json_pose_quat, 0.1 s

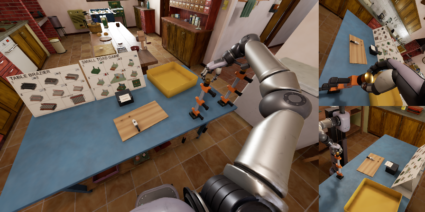R 522 -400 325, -1 -1 -100, 49 87 -1, 27, tips 12 20 105, 20 59 106, 5 59 106, -8 34 55. Base. Head -15 49. Camera 127 -23 658, 64 -17 -75, -26 -97 0
{"arm": {"position": [0.522, -0.400, 0.325], "rotation": [0.005, -0.252, -0.968, 0.004], "gripper": 0.027, "thumb": [0.012, 0.020, 0.105], "index": [0.020, 0.059, 0.106], "middle": [0.005, 0.059, 0.106], "ring": [-0.008, 0.034, 0.055]}, "base": [0.000, 0.000, 0.000], "head": [-0.261, 0.849]}

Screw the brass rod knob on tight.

{"arm": {"position": [0.523, -0.398, 0.326], "rotation": [0.001, -0.162, -0.987, 0.000], "gripper": 0.023, "thumb": [0.012, 0.023, 0.105], "index": [0.020, 0.057, 0.106], "middle": [0.005, 0.058, 0.105]}}
